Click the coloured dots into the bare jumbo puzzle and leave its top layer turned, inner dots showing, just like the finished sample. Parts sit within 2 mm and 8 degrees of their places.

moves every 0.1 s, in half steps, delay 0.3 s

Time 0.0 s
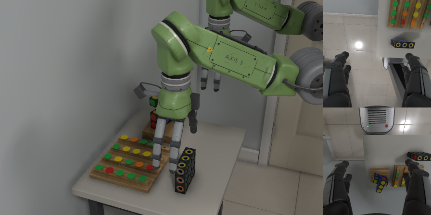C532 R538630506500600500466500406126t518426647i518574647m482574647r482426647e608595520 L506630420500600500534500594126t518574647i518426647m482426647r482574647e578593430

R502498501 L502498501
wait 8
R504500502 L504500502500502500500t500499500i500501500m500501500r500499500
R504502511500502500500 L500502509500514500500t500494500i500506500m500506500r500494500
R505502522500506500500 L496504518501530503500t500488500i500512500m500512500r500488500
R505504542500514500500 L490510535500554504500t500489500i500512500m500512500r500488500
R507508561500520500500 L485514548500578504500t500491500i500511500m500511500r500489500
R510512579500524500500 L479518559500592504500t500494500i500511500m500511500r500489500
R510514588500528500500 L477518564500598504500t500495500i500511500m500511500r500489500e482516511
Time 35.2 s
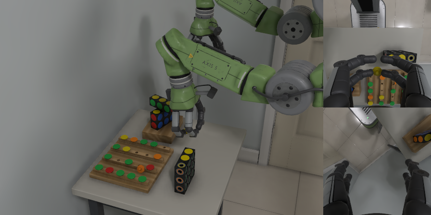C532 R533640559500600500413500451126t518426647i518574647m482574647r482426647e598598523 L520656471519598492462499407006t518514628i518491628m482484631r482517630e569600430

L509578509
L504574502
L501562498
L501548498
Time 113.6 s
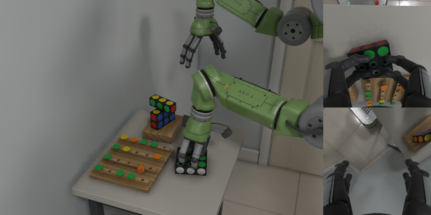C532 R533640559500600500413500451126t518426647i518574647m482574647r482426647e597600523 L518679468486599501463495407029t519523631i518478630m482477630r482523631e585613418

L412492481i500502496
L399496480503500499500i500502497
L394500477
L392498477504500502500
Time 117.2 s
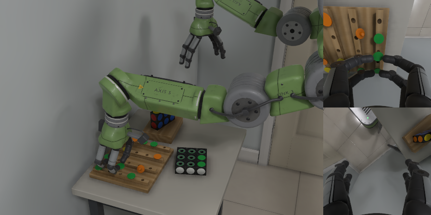C532 R532640559500600500413500451126t518426647i518574647m482574647r482426647e597599523 L464671457487599505462500407017t519518631i518485630m482488629r482512629e546608431

L583432530i500505498r500499499
L589456532t500496498i500506498m500502499r500498499
L589476532i500506497m500502499r500497499
L589494532
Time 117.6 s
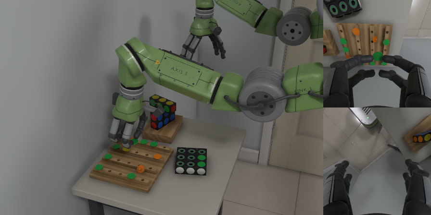C532 R533640559500600500413500451126t518426647i518574647m482574647r482426647e597599523 L476654462486599505463500407017t519517631i518485630m482488629r482512629e554604430

L589506532t500494497i500508496m500503499r500497499
L589528532i500508497r500498500
L589546532
L587560531t500495498i500507498m500500501r500500501
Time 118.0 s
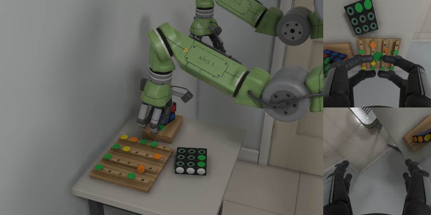C532 R533640559500600500413500451126t518426647i518574647m482574647r482426647e597599523 L494649469486599505463500407017t519518631i518485630m482490628r482509628e567603429

L583566530i500506497m500499501r500501501
L572568525t500497498i500505498m500497501r500503501
L557562520m500498501
L536550512
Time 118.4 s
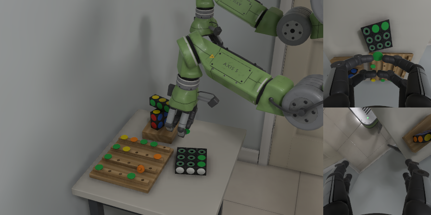C532 R533640559500600500413500451126t518426647i518574647m482574647r482426647e597599523 L511659476486599505463499407016t519517631i518485631m482492628r482508628e577606424

L518538504
L506526501
L503516499
hold
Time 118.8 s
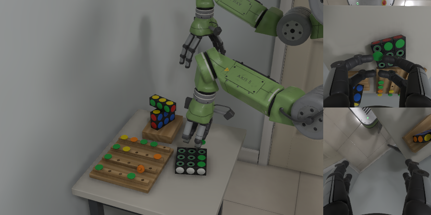C532 R533640559500600500413500451126t518426647i518574647m482574647r482426647e597599523 L522671480487599505463500407016t519517631i518485631m482490629r482510629e582610421

hold
hold
L499504497
L498508499
L500514500
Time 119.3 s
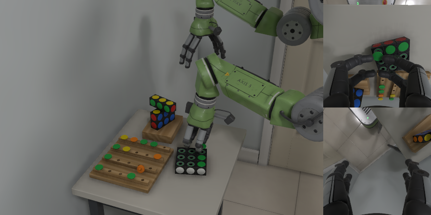C532 R533640559500600500413500451126t518426647i518574647m482574647r482426647e597599523 L522674480487599505462500407016t519517631i518485631m482490629r482510629e583611420

L500516500
L501514498
L501510498
hold
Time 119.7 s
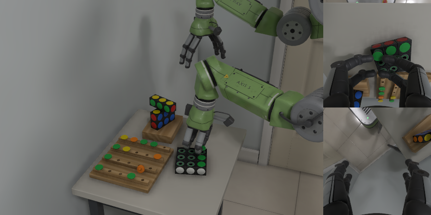C532 R533640559500600500413500451126t518426647i518574647m482574647r482426647e597599523 L522677480487599505462500407016t519517631i518485631m482490629r482510629e582611421

hold
hold
Lt500498500i500503499
L501502498t500501500i500501500
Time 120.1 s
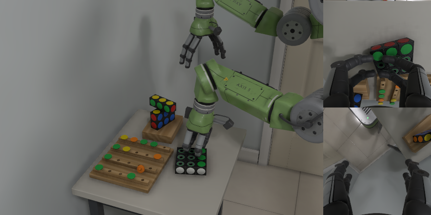C532 R533640559500600500413500451126t518426647i518574647m482574647r482426647e597599523 L521679480487599505462500407016t519517631i518485631m482490629r482510629e582612421

Li500499500m500499500r500501500
Lt500502500i500498500m500498500r500502500
Lt500503500i500496500m500497500r500503500
Lt500504500i500495501m500496500r500504500
L503498499t500508501i500490501m500490501r500510501
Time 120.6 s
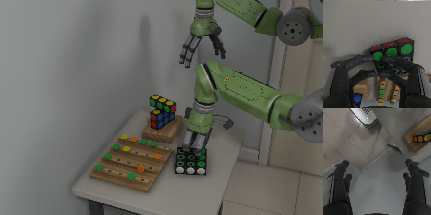C532 R533640559500600500413500451126t518426647i518574647m482574647r482426647e597599523 L521679480487599505462500407017t519518631i518485631m482490629r482511629e582612421

L501496498t500507500i500490500
L498492495497500501500t500504500m500492501r500507501
L494490489497500503500t500501500i500498500
L490492482494500504500t500497500i500502500
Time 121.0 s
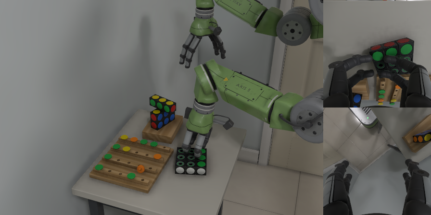C532 R533640559500600500413500451126t518426647i518574647m482574647r482426647e597599523 L521679480487599505462500407025t519522631i518481631m482485629r482515629e582612421

L489498477492500503500i500503500
L491506485
L498516495
L501518498
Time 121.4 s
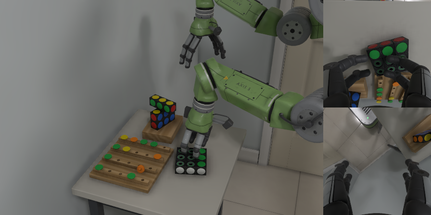C532 R533640559500600500413500451126t518426647i518574647m482574647r482426647e597599523 L520677478486599503462497407035t519525631i518475631m482477630r482522630e582611421

L503520497
hold
Li500499503
Lt500499501i500498504
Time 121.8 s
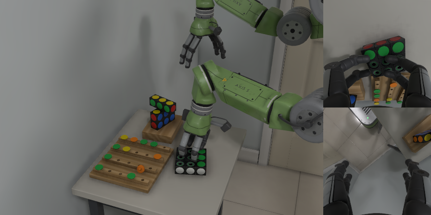C532 R533640559500600500413500451126t518426647i518574647m482574647r482426647e597599523 L519679476485599501463495407029t519523630i518478629m482477630r482522630e582612421

Li500498505
Lt500499502
L503506495i500498506
L503496495i500497506
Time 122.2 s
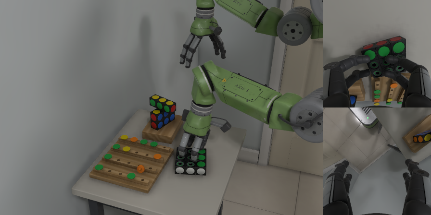C532 R533640559500600500413500451126t518426647i518574647m482574647r482426647e597600523 L519679477486599501462495407029t519523630i518478628m482477630r482522630e582612421

L499488493
L489482491i500497504
L466482482502498501500t500500499
L444484474i500501498
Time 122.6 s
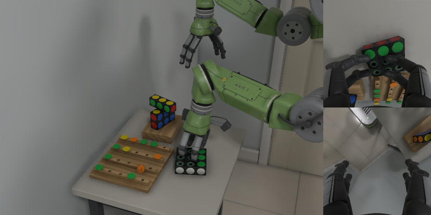C532 R533640559500600500413500451126t518426647i518574647m482574647r482426647e597600523 L519678476486599501462495407029t519522631i518477632m482477630r482522630e582612421

L423492462502496501500i500502496
L409496458502494501500t500501500
L404500456503494499500
L404498456503496499500
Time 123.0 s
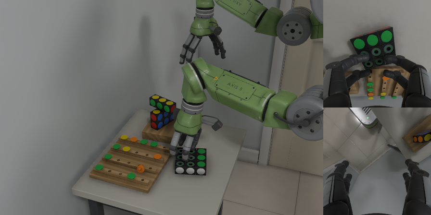C532 R533640559500600500413500451126t518426647i518574647m482574647r482426647e597599523 L510675472486599501463496407030t519522631i518476633m482477630r482522630e580611422

L405498454502496501500
L406498455502494501500
L414500458502494501500
L425502463504496502500
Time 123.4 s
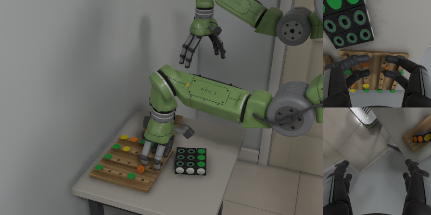C532 R533640559500600500413500451126t518426647i518574647m482574647r482426647e597599523 L490675462487599503467498406030t519523631i518477630m482477630r482522630e570611427

L448508474
L471514487499498502500
L489512495
L498506499
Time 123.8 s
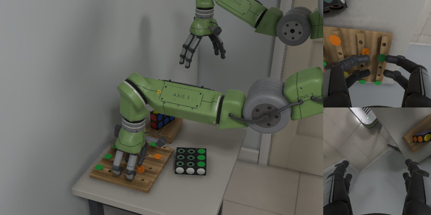C532 R533640559500600500413500451126t518426647i518574647m482574647r482426647e597599523 L473676454487599505470501405030t519523631i518477630m482477630r482522630e556610428

hold
hold
hold
L503504499t500494500i500505500m500505500r500495500
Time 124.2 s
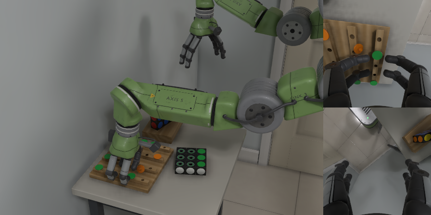C532 R533640559500600500413500451126t518426647i518574647m482574647r482426647e597599523 L471678453487599504471500404030t519523631i518477630m482477630r482522630e553610428

L504508502t500490500i500510500m500510500
L504506502t500496500i500505500m500505500
Lt500498500i500505500m500505500r500495500
Lt500503499i500500499m500503500
Li500502500m500501500r500499500
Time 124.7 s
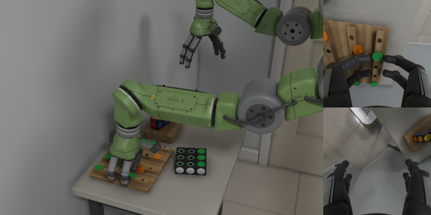C532 R533640559500600500413500451126t518426647i518574647m482574647r482426647e597599523 L471679453487599504471500404021t519518631i518481631m482481630r482519630e553610428

Lt500499498i500504498m500503498r500498498
Lt500496498i500507497m500506497r500495497
Lt500496499i500506498m500505498r500496498
Lt500496499i500506498r500497499
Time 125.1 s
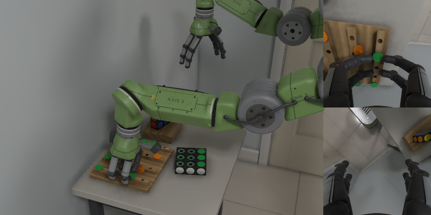C532 R533640559500600500413500451126t518426647i518574647m482574647r482426647e597599523 L471679453487599504470500404020t519519630i518484630m482486630r482515630e553610429

Lt500495499i500507498m500502500r500498500
L503498499
L503486499i500507497
L503470499
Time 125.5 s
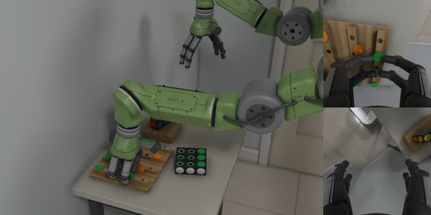C532 R533640559500600500413500451126t518426647i518574647m482574647r482426647e597599523 L471679453487599504471500404017t519518630i518485630m482491628r482511628e553610429

L508454502
L522450506
L547462513
L573482518
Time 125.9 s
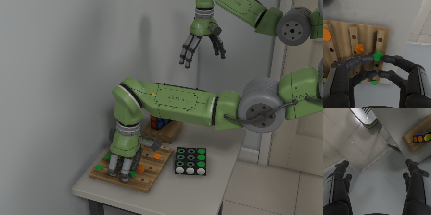C532 R533640559500600500413500451126t518426647i518574647m482574647r482426647e597599523 L471676453487599504471500404017t519518631i518486631m482492628r482510628e554610428

L592496525
L599498528
L601500529
L600502526
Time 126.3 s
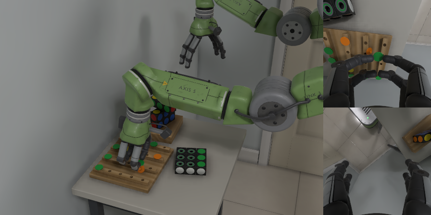C532 R533640559500600500413500451126t518426647i518574647m482574647r482426647e597599523 L480669456486599504471499404016t519518631i518486631m482492628r482510628e561609427

L592508525
L580514522
L555520514
L532524508
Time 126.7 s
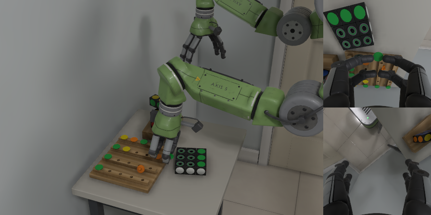C532 R533640559500600500413500451126t518426647i518574647m482574647r482426647e597599523 L500669462486599504471499404016t519518631i518486631m482492628r482510628e577609423

L512520503
L504514500
hold
hold
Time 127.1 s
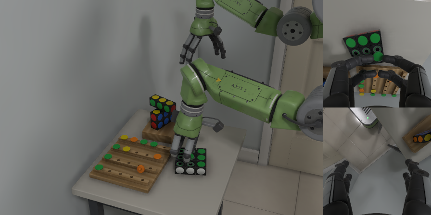C532 R533640559500600500413500451126t518426647i518574647m482574647r482426647e597599523 L512672466486599504471499404016t519518631i518486631m482492628r482510628e584609419

hold
L503502499
L503508497
L502514496
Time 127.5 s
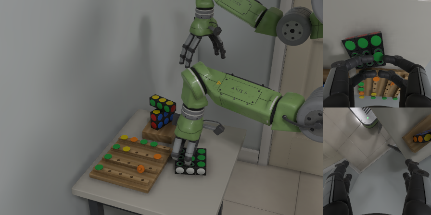C532 R533640559500600500413500451126t518426647i518574647m482574647r482426647e597599523 L512674466487599504471500404016t519518631i518486631m482492628r482510628e584610419

L501516498
L500514500
L503510499
L503506499
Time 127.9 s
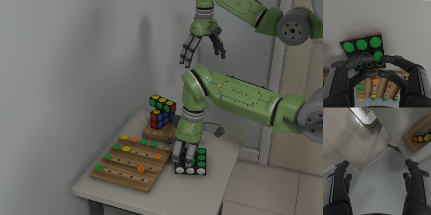C532 R533640559500600500413500451126t518426647i518574647m482574647r482426647e597599523 L513677465487599504471500404016t519518631i518486631m482492628r482510628e584610419

hold
hold
hold
Lt500498499i500503499
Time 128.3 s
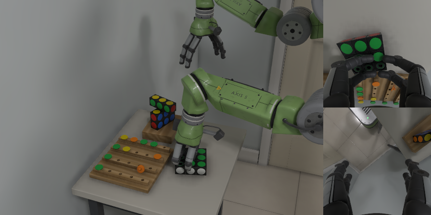C532 R533640559500600500413500451126t518426647i518574647m482574647r482426647e597599523 L513679466487599504471500404016t519518631i518486631m482492628r482510628e584611419

L501500498t500500499i500501500
Lt500501500i500499500m500499500r500501500
Lt500502500i500498500m500498500r500502500
Lt500503500i500497500m500497500r500503500
Lt500504500i500496500m500496500r500504500
L503498499t500507500i500491500m500489501r500510501
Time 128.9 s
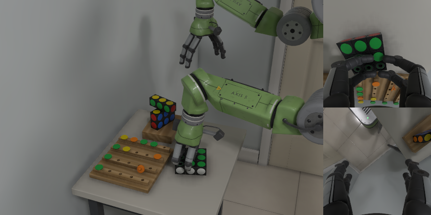C532 R533640559500600500413500451126t518426647i518574647m482574647r482426647e597599523 L513679466487599504471500404017t519518630i518486631m482492628r482510628e584611419

L502496501t500504500i500491500m500489502r500509502
L502492505503500499500t500501500i500494500m500491502r500508502
L502490510505500498500t500498500i500499500
L503492517507500499500
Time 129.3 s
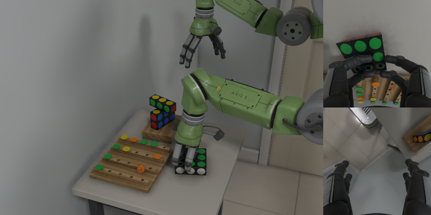C532 R533640559500600500413500451126t518426647i518574647m482574647r482426647e597599523 L513679465487599504471500404026t519523630i518481631m482487628r482515628e584611419

L502498519507500499500
L503508512505500498500m500499500
L502516505
L502518501
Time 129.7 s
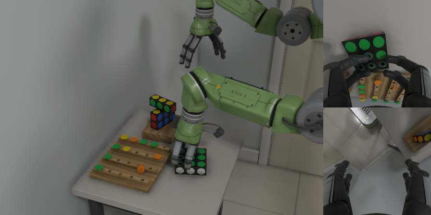C532 R533640559500600500413500451126t518426647i518574647m482574647r482426647e597599523 L513677468488599507471503404031t519524630i518476631m482478630r482522630e584611419

L503518499
L503518499
Lt500501503
Lt500501505
